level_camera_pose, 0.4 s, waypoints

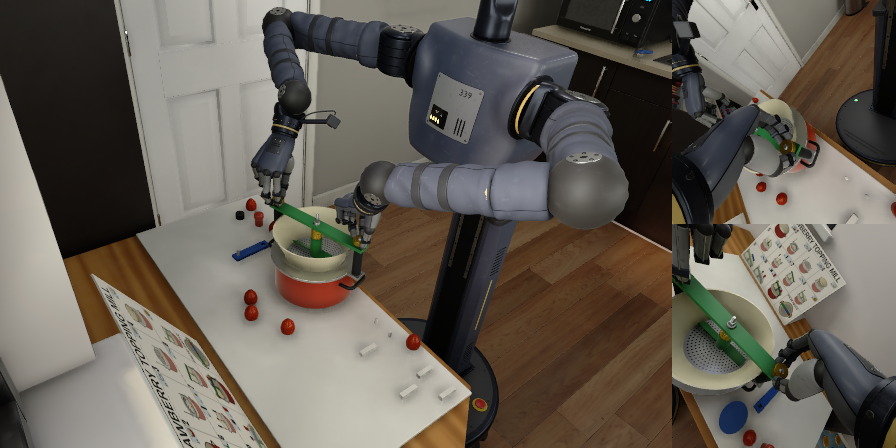R -90 627 945, 0 100 0, -38 0 -92, 18, tips 15 30 124, 24 61 125, 7 64 126, -10 42 56, -22 42 51. L 90 627 811, 0 100 -1, 26 -1 -97, 18, tips 15 -29 124, 24 -62 125, 5 -63 125, -10 -43 56, -22 -42 51. Camera 827, 4 59 81, 100 -6 0
R478657486500600500462500408018t500500500i500500500m500500500r500500500l500500500 L522657453500600499526499403018t500500500i500500500m500500500r500500500l500500500

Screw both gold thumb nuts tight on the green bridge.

R477656486500600500417500444004t503524492i498489496m499487495 L522657453500600500468500405003t502474491i498511496m500511495l501501501
